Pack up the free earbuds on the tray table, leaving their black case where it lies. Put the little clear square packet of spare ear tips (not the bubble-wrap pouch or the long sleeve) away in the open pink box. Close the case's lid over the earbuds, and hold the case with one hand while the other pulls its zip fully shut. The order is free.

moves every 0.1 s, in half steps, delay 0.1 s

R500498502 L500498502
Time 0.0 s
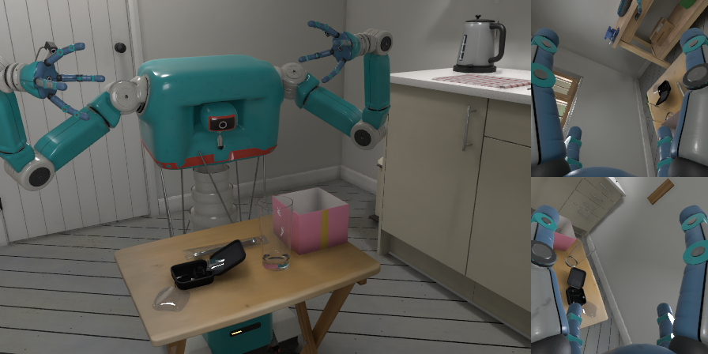C519 R405531498598507481481498402126t500427623i572500623m500572623r428500623e346590542 L535521566418506444448532579126t500573623i573500623m500427623r427500623e582587615

R500500502 L500500502
R500510500e495510503 L500508500e507510507
R500520500e491520505 L500520500e512520510
R500530500e491530503 L500532500e515530509
R500538500500500500500e493538503 L500540500e515538509
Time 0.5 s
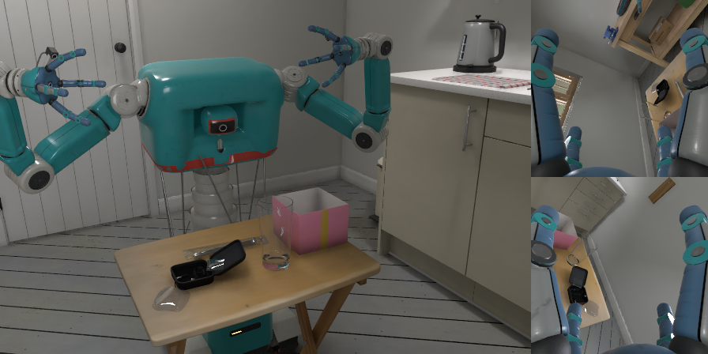C519 R405536498598508481481498402126t500427623i572500623m500572623r428500623e345594543 L535526565418506444448532579126t500573623i573500623m500427623r427500623e584592617

R500548500e495546503 L500546500502500500500e513546508
R500552500e497550506 L500550500e509550508
R500544500e497544504 L500544500e509546506
R500538500502500500500e498540500 L500540500e510542502
R500536502e496538497 L500536500e511540498
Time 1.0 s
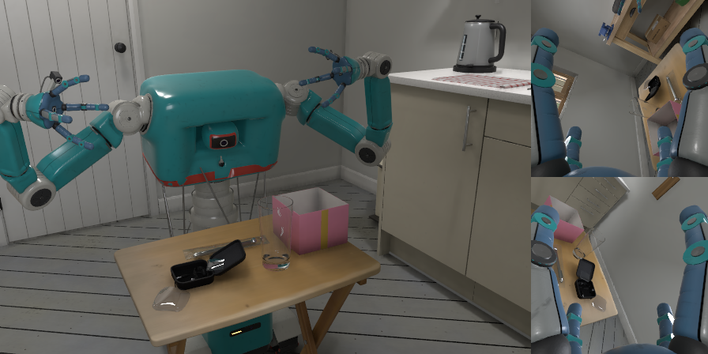C519 R405550498598508481481499402126t500427623i572500623m500572623r428500623e344606544 L536539565418507444448531580126t500573623i573500623m500427623r427500623e587604619

R500538502e496540497 L498536502e511540498
R500540500e498542500 L498538502e511542498
R500540500e498544500 L500540500e508544499
R500536502e498542498 L500538500e509542497
R500538502e498542498 L500538502e511542498
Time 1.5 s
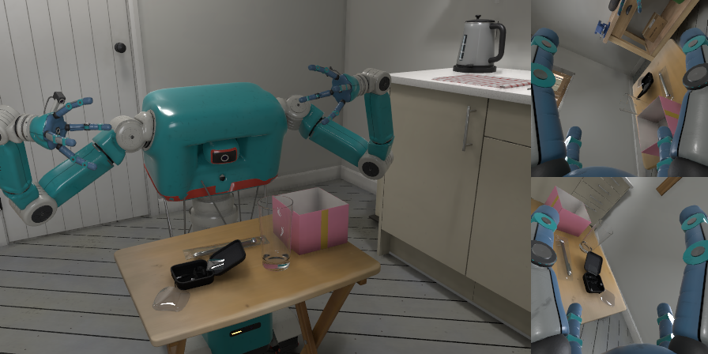C519 R406562498598508481481499402126t500427623i572500623m500572623r428500623e343617543 L536552564418507444448531580126t500573623i573500623m500427623r427500623e589615618

R500540502e498544498 L500540502e511544498
R498540502e498544498 L500538502e511542498
R498538502e500542498 L498538502e511542496
R500536502e498542498 L498536502e509540495
R500534502e498540498 L500534502e511538496
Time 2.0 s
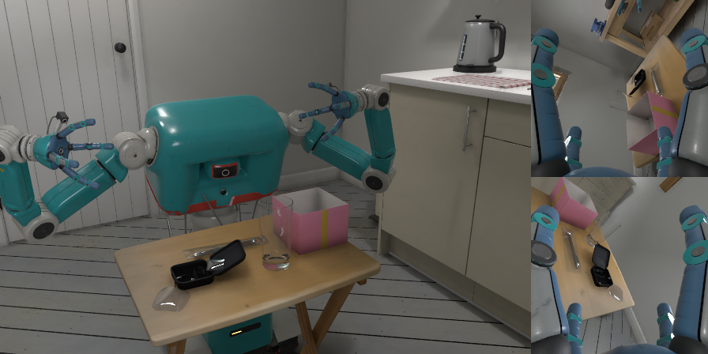C519 R406572498598508481481500402126t500427623i572500623m500572623r428500623e343629543 L535562565418507444448531580126t500573623i573500623m500427623r427500623e592626617

R500536502e500542498 L500536502e511540498
R500538502e500542498 L498536502e509540495
R500534502e498540498 L497534504e511538494
R497532504e498538498 L497532504e513536494
R497528504498500500500e497536495 L499528504e513532492
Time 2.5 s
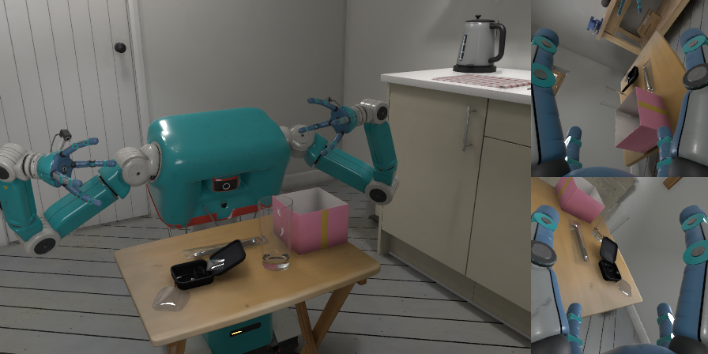C519 R405583498598508481481499402126t500427623i572500623m500572623r428500623e342640542 L535572565418507444448531580126t500573623i573500623m500427623r427500623e595636616

R497518504e497528495 L497518504498500500500e513522492
R499506504e498516498 L497508506e509512497
R499498504e500506502 L497498506e504502501
Re499502504
hold
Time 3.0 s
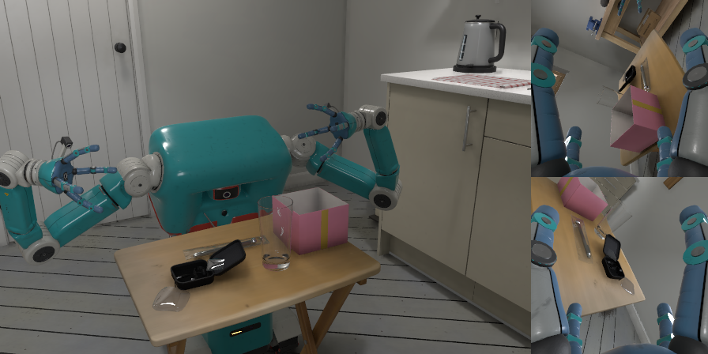C519 R405585498598508481481498402126t500427623i572500623m500572623r428500623e342643542 L535575566418506443448532579126t500573623i573500623m500427623r427500623e598638615

hold
L500500500
R505500497498498500500t500502501i498500501m500498501r502500501
R516500487496496499500t500507502i489500503m500489503r511500503
R536498467490492500500t500504500i496500500m500496500r504500500
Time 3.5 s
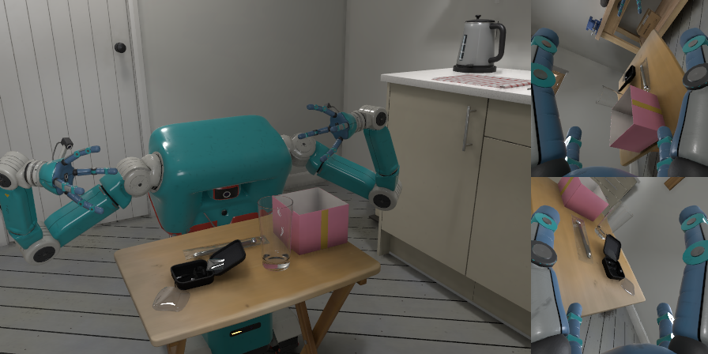C519 R408586496598507483483496401122t500432625i567500625m500567625r433500625e342643540 L535575566418506443448532579126t500573623i573500623m500427623r427500623e597639615

R559498447481484503500t500503499i498500499m500498499r502500499
R578500432469476505500t500501499i500500498m500500498r500500498
R583500427459468505500t500503499i498500499m500498499r502500499
R580500432450462506500t500503499i497500499m500497499r503500499
R571498441446460505500t500504500i496500500m500496500r504500500
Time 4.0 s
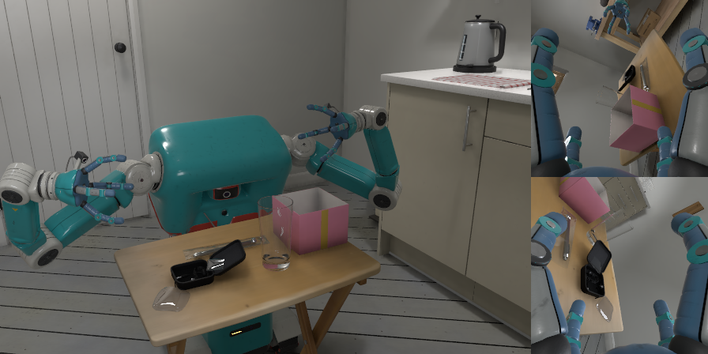C519 R427586480599510506509466406115t500435623i564500623m500564623r436500623e355634520 L535575566418506443448531579126t500573623i573500623m500427623r427500623e597639615

R561498451446458507500t500504500i496500500m500496500r504500500
R552500458446460507500i496500500m500496500r504500500
R547500463444460505500t500503500i495500500m500495500r505500500
R544500469444460505500t500503500i495500500m500495500r505500500
R541500474444460505500t500503500i495500500m500495500r505500500
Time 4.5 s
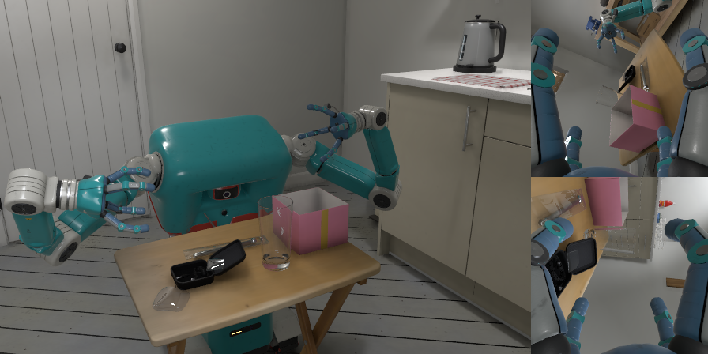C519 R442588469590526536543428445103t500441623i558500623m500558623r442500623e377621501 L535575565418506443448531579126t500573623i573500623m500427623r427500623e597639615

R536500478444460505500t500503500i495500500m500495500r505500500e558424467
R534502479444460507500t500508500i495500500m500495500r505500500e544414479
R530500481444460507500t500503500i495500500m500495500r505500500e547416486
R531504483446460505500t500508500i495500500m500495500r505500500e548422490
R531506485450462506500t500502500i495500500m500495500r505500500e539420498
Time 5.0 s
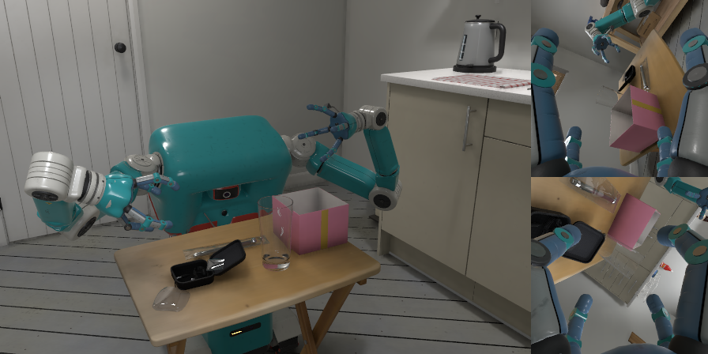C519 R451590464570553548557418506089t500448623i550500623m500550623r450500623e392599496 L535575565418506443448531579126t500573623i573500623m500427623r427500623e598639615

R526506488450462508500t500507500i495500500m500495500r505500500e534422506
R524508490448460510500t500502500i495500500m500495500r505500500e535428508
R526512490448458510500t500507500i495500500m500495500r505500500e539442507
R528512490447456512500t500502500i495500500m500495500r505500500e539458507
R528514492449458514500t500504500i495500500m500495500r505500500
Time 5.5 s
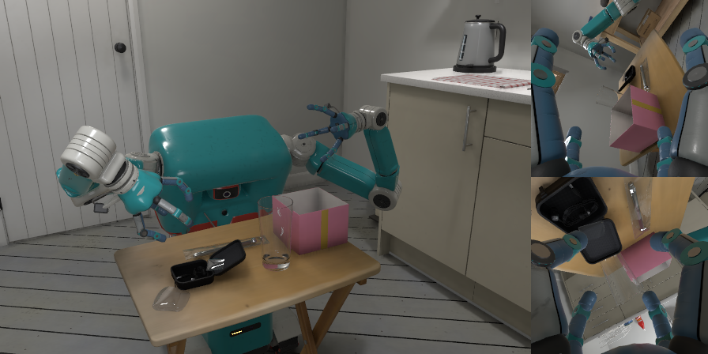C519 R458593461546579540548440564074t500456623i543500623m500543623r457500623e403581497 L535575566418506444448532579126t500573623i573500623m500427623r427500623e597639615

R526518492453460516500t500505500i495500500m500495500r505500500
R521514497459466513500i495500500m500495500r505500500
R516510499470476509500t500505500i495500500m500495500r505500500
R508506499483486505500t500501500i498500500m500498500r502500500
R504500501491494503500t500508499i489500498m500489498r511500498
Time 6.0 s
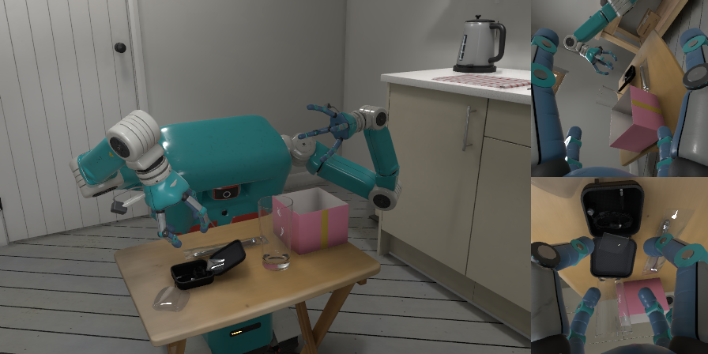C519 R463598459528593523531469590062t500461623i537500623m500537623r463500623e407579498 L535575565418506444448531579126t500573623i573500623m500427623r427500623e597639615

Rt500501500i499500500m500499500r501500500
Rt500502500
hold
hold
hold
R498496502
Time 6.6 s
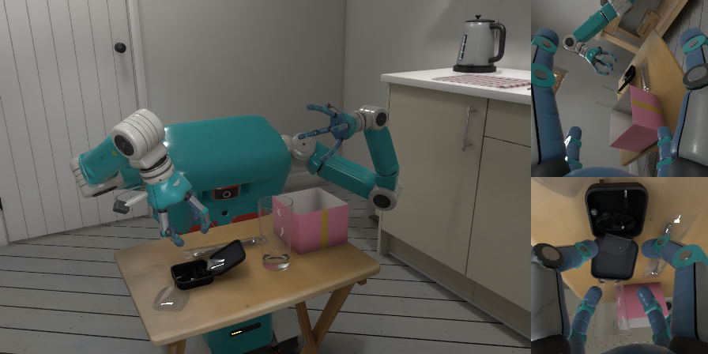C519 R463598459528594521531470590058t500465623i536500623m500536623r464500623e406579498 L535575566418506443448531579126t500573623i573500623m500427623r427500623e597639615

R497494504
hold
R500496502
hold
Ri499500500m500499500r501500500
R500500502
R502504502t500502500i498500500m500498500r502500500
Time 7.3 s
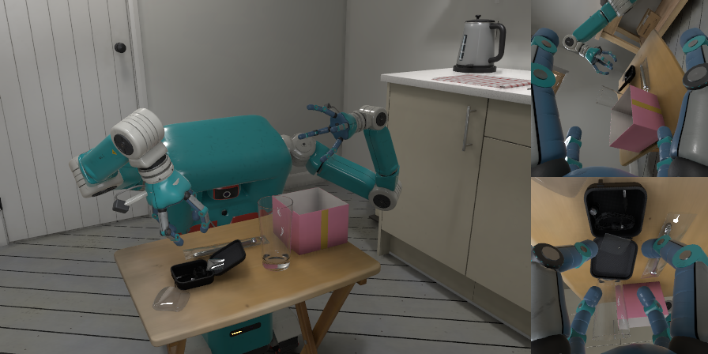C519 R463598459528594521531470590057t500465623i535500623m500535623r465500623e406579498 L535575566418506444448531579126t500573623i573500623m500427623r427500623e597639615

R506512503i496500499m500496499r504500499
R508520503t500501500i499500500m500499500r501500500
R510528504t500501500i498500500m500498500r502500500
R512530504t500504499i494500499m500494499r506500499
R512530504t500505500i496500500m500496500r504500500
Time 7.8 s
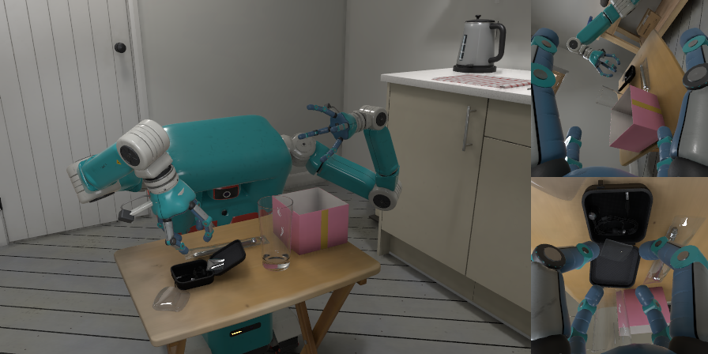C519 R465604460528594521531470590051t500468623i531500623m500531623r469500623e405583497 L535575565418506444448531579126t500573623i573500623m500427623r427500623e597639615

R512532504i496500500m500496500r504500500
R512532504t500504501i496500501m500496501r504500501e492514497
R511532506t500504500e492512497
R511526506500500500500i498500500m500498500r502500500
R510524504t500505499i494500498m500494498r506500498
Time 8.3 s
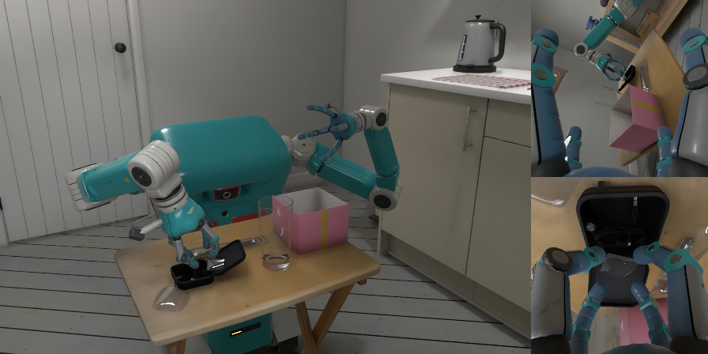C519 R468614461528594522531470590039t500474623i526500623m500526623r474500623e403588496 L535575565418506443448531579126t500573623i573500623m500427623r427500623e598639615

R507522505t500501500i498500500m500498500r501500500
R505520505t500503499i494500498m500494498r506500498
R505516505t500501500i500500501m500500501r500500501
R505516505t500500501i501500501m500501501
R503510505t500499501
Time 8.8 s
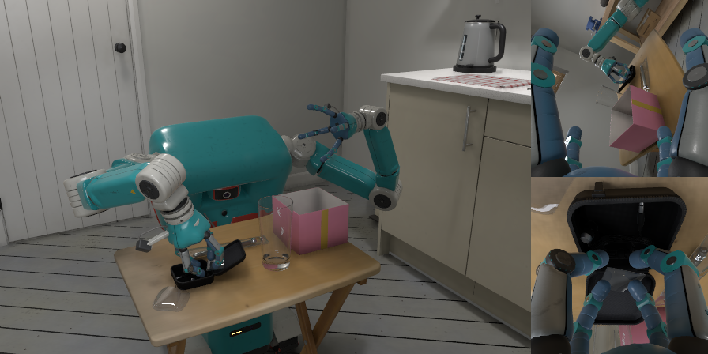C519 R470620462528594522531470590032t500477623i523500623m500523623r477500623e402591495 L535575566418506443448531579126t500573623i573500623m500427623r427500623e598639615

R502502502t500501500i499500500m500499500r501500500
Rt500503499i495500499m500495499r504500499
R502500502t500504499i493500498m500493498r506500498
R502498502t500504499i493500498m500493498r506500498
R504498503t500504499i495500498m500494498r505500498
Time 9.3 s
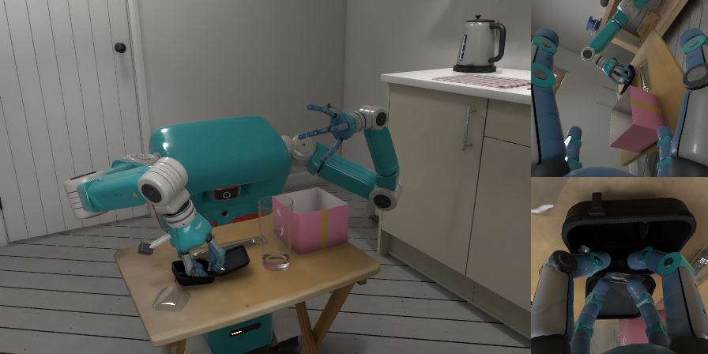C519 R471621462528593522531470590024t500480622i517500622m500518622r481500622e402591495 L535575566418506444448531579126t500573623i573500623m500427623r427500623e598639615

Rr505500499
R502496502t500502499i497500499m500497499r504500499
Rt500502500
hold
Rm500499500r502500499
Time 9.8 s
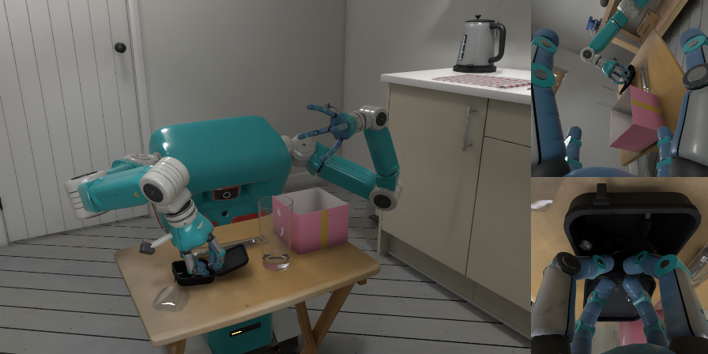C519 R471620463528594522531470590017t500484622i514500620m500514621r485500621e403591495 L535575566418506444448531579126t500573623i573500623m500427623r427500623e598639615

Rt500501499i499500500m500498500r503500499
hold
R500496502t500498502i505500503m500504503r496500503
R500494502t500501502i501500503m500501503r500500503
Rm500500502
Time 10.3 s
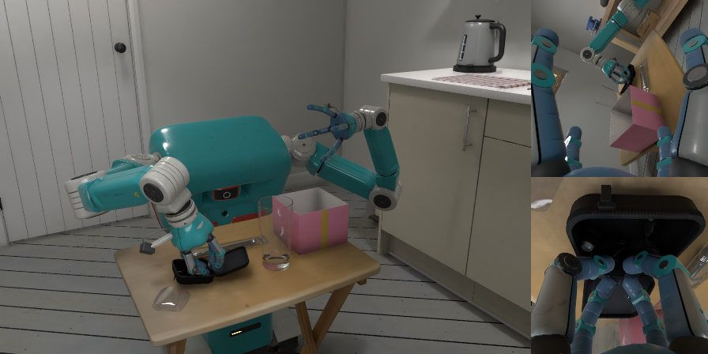C519 R471620463528594522531470590017t500484623i515500623m500515623r484500623e403591495 L535575566418506444448531579126t500573623i573500623m500427623r427500623e598639615

R498494502t500502499i497500499m500496499r503500499
R498494500t500505498i493500497m500492497r507500497
R498494500
Rt500498501i502500501m500501501r499500501
R498496502t500501502i500500503m500500502r502500502
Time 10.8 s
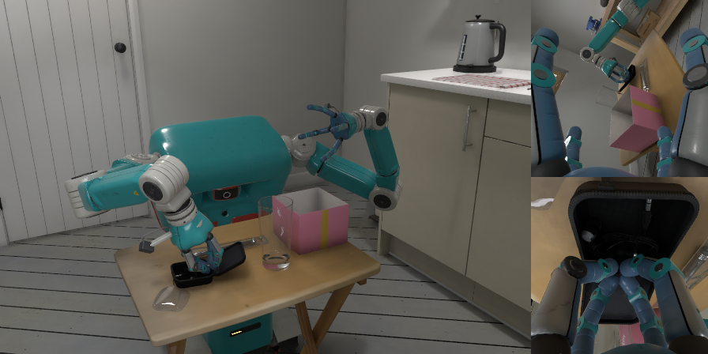C519 R471620462528594522531470590007t500488622i510500621m500509621r489500622e403591495 L535575566418506444448531579126t500573623i573500623m500427623r427500623e598639615

hold
Ri499500500m500500501r501500500
Rt500504498i494500497m500493497r507500497
Rt500505497i492500496m500492496r509500496
Rt500504498
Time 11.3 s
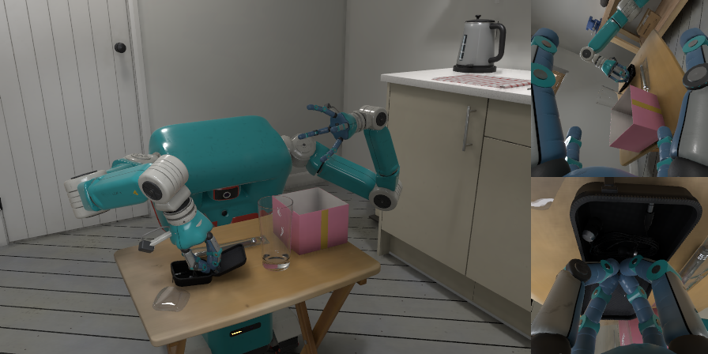C519 R471619463528593522531470590004t500491622i508500622m500508623r490500623e402591495 L535575566418506444448531579126t500573623i573500623m500427623r427500623e598639615

R500496500m500493497
R498494500t500502499i497500499m500494497r506500497
R498488500i498500499
R496480499m500495497
R494470499
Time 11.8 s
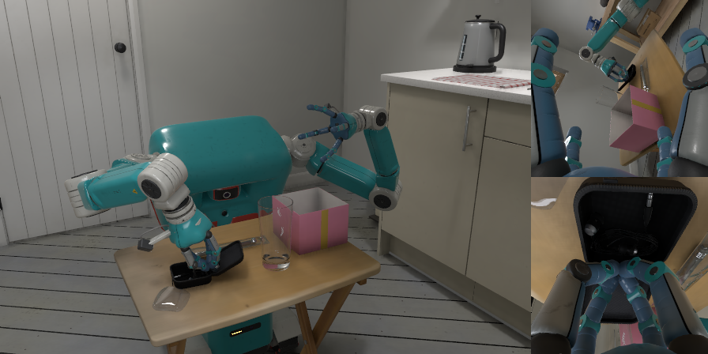C519 R471617462528594522531470590004t500492622i507500622m500509623r491500623e403590495 L535575566418506444448531579126t500573623i573500623m500427623r427500623e598639615

R487458494
R482448489
R480446489
R482450489
R485464491
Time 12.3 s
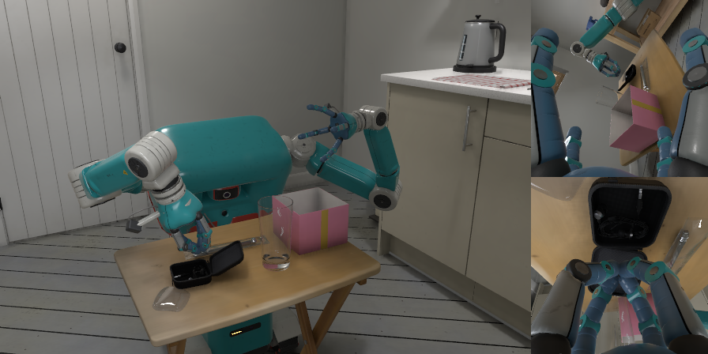C519 R466605459528594522531470590004t500492622i507500622m500509623r491500623e406584497 L535575566418506443448532579126t500573623i573500623m500427623r427500623e598639615

R490478496
hold
hold
hold
R507484507498500500500
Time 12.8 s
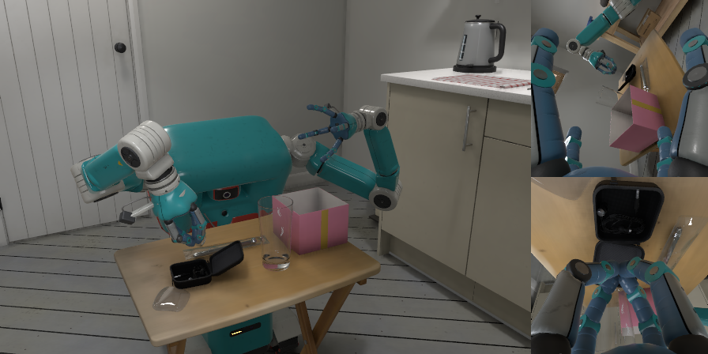C519 R465603458528594522531470590004t500492622i507500622m500509623r491500623e407582497 L535575566418506444448531579126t500573623i573500623m500427623r427500623e598639615

R515468517496500501500e509480506
R535446534491498503500e516466513
R552432551488496502500
R568434564486498502500e528458517
R577436576486498502500e533454522
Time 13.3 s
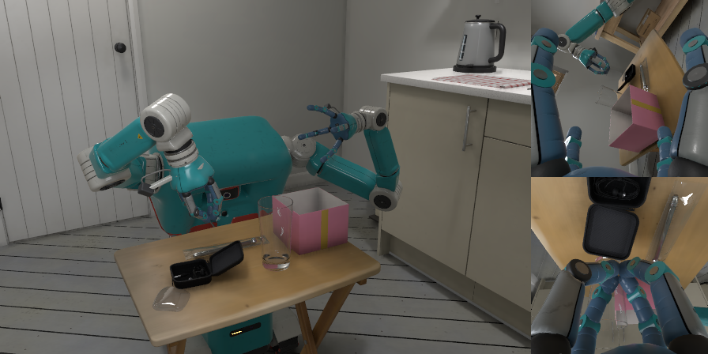C519 R477590468526596514530479593004t500492622i507500622m500509623r491500623e412573500 L535575565418506444448531579126t500573623i573500623m500427623r427500623e598639615

R586448583486496502500e543458523
R592464582487496504500m500494497
R591472584488498502500
R593484586486498502500
R595502585486498502500i497500498
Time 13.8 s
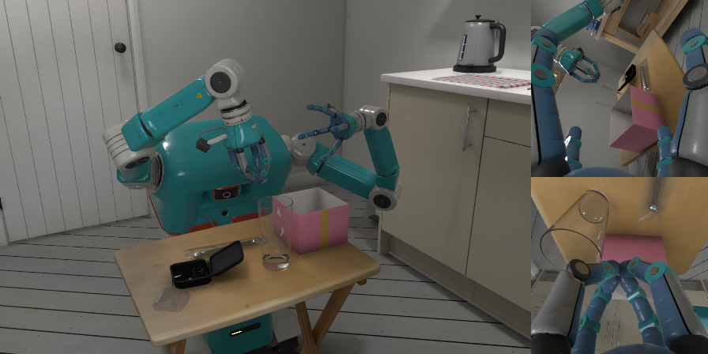C519 R501581491524597501528492596004t500492622i507500622m500509623r491500623e427565507 L535575566418506444448531579126t500573623i573500623m500427623r427500623e597639615

R596518583486496502500e566488531
R584538569486496502500m500493497r507500497
R570548554486498502500
R549544535489498502500
R527530521494498501500i496500499
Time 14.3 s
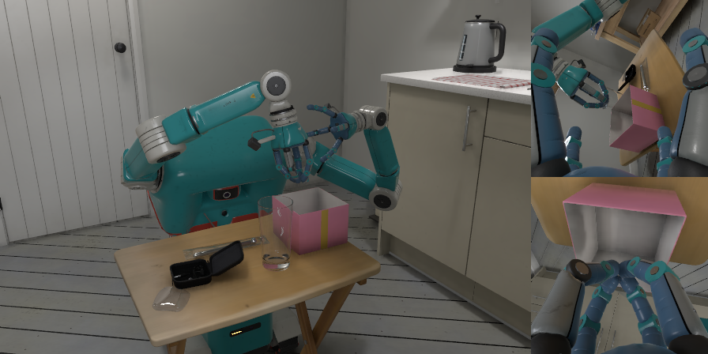C519 R522591508521597490525505597004t500492622i507500621m500508623r491500623e442565513 L535575566418506444448531579126t500573623i573500623m500427623r427500623e598639615

R511514510
R502502502498500500500i496500498
Ri497500498
Rm500494497r506500497
R500498502i498500499
R502504500
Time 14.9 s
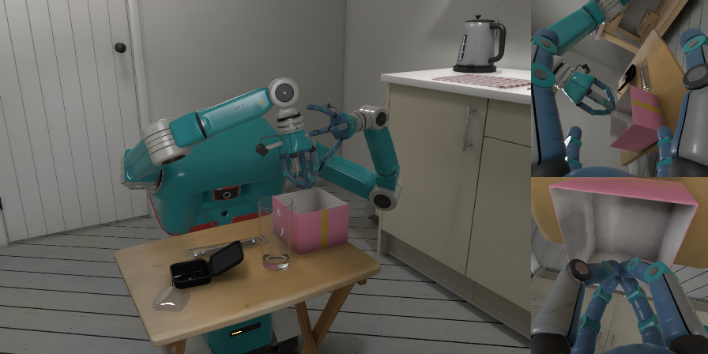C519 R523593509521597488524507597004t500492622i507500622m500509623r491500623e443566513 L535575566418506443448531579126t500573623i573500623m500427623r427500623e598639615

R504516499
R507534495
R511548494
R513558492
R515562492e502530488
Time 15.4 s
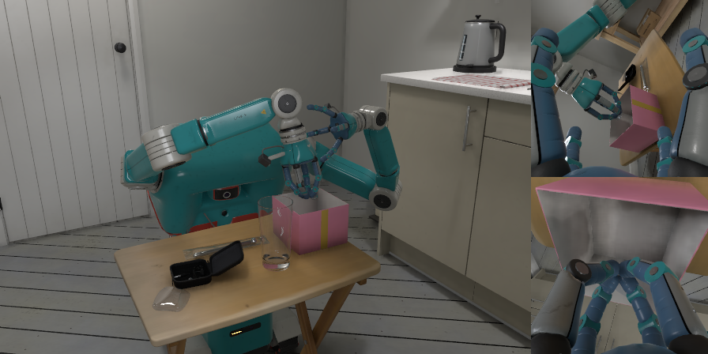C519 R525602507522597488524506597004t500492622i507500622m500509623r491500623e444572511 L535575565418506444448531579126t500573623i573500623m500427623r427500623e598639615

R513560492e508524491
R513552494
R509538495
R505522497
R502508500t500501500i499500500m500497498r504500498
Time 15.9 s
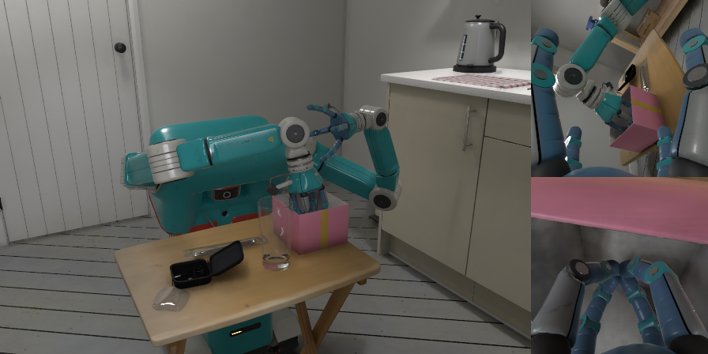C519 R528617506522597488524506597004t500492622i507500622m500509623r491500623e445578509 L535575565418506444448531579126t500573623i573500623m500427623r427500623e598639615

Rt500498500i503500500m500501499r500500499
Rt500497501i505500501m500503500r498500500
Rt500497501m500503500r497500500
hold
Rt500496500i504500500m500505500r496500500
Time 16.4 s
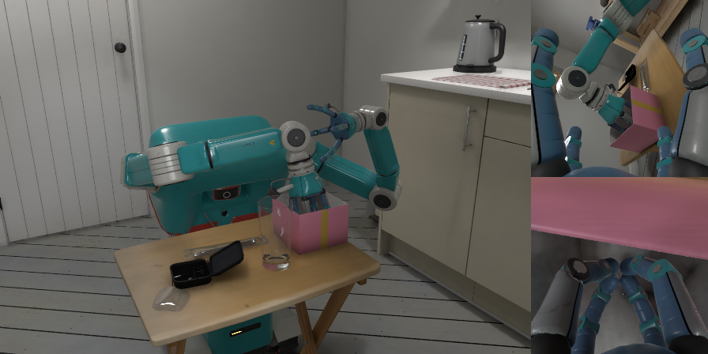C519 R529618506522597488524506597010t500488623i512500623m500511623r488500623e445578509 L535575566418506444448531579126t500573623i573500623m500427623r427500623e598639615

Ri504500500m500504500
hold
hold
Rt500497500i504500500m500503500r496500500
Rt500497500m500503500
hold
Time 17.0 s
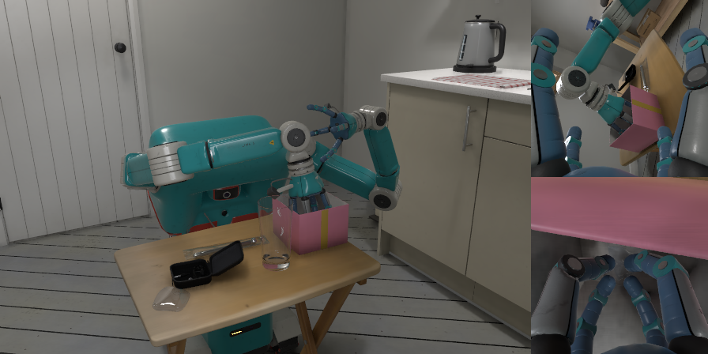C519 R529617506522597488524506597019t500484623i517500623m500516623r484500623e445578509 L535575566418506444448531579126t500573623i573500623m500427623r427500623e598639615

hold
hold
hold
R498494502t500499500m500501500r499500500
R498488502t500497500i503500500m500503500r497500500
R495478503t500497500
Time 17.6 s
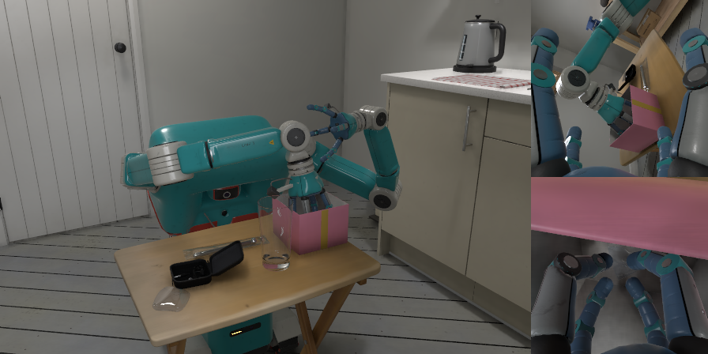C519 R528617506522597488524506597025t500481623i519500623m500519623r481500623e445578509 L535575566418506444448531579126t500573623i573500623m500427623r427500623e598639615

R493466505t500496500i504500500m500504500r496500500
R487442508t500497500m500504500
R482420513t500496500i504500500m500505500r496500500
R479406515t500497500r496500500
R478406513e492448523
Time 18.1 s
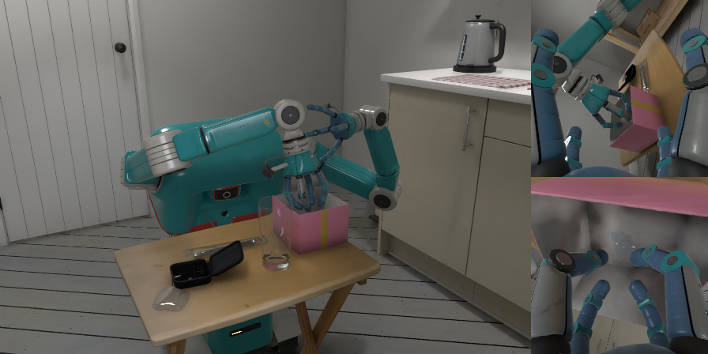C519 R525600508522597488524506597036t500475623i524500623m500525623r476500623e444570512 L535575566418506444448532579126t500573623i573500623m500427623r427500623e598639615

R470414507e485454518
R462426500
R453442490
R452454486i501500500
R462466488
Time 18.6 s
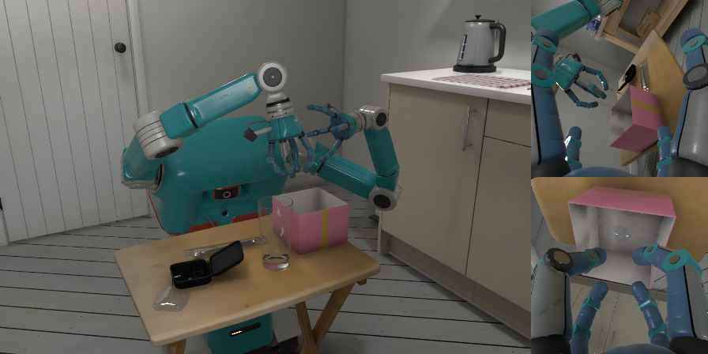C519 R514582506522597488525507597038t500475623i525500623m500526623r474500623e437561513 L535575566418506444448531579126t500573623i573500623m500427623r427500623e597639615

R477478492
R490488498
hold
hold
Rt500499500
Rt500487503i512500503m500513503r488500503
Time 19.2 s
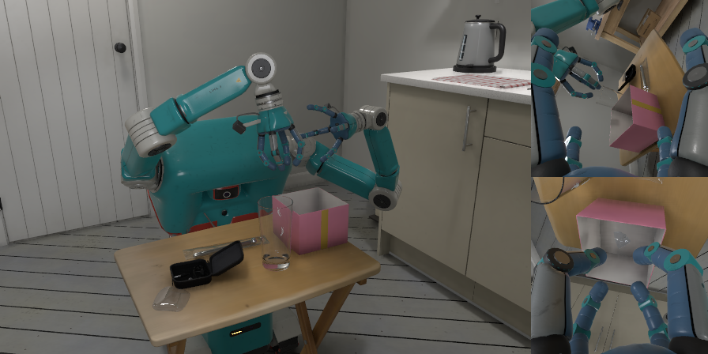C519 R511580505521597488525507597038t500475623i526500623m500526623r474500623e435560513 L535575566418506444448531579126t500573623i573500623m500427623r427500623e597639615

Rt500459502i540500502m500541502r460500502
Rt500440490i564500488m500564488r436500488
Rt500438473i561500476m500561476r439500476
Rt500460475i543500473m500542473r457500473
hold
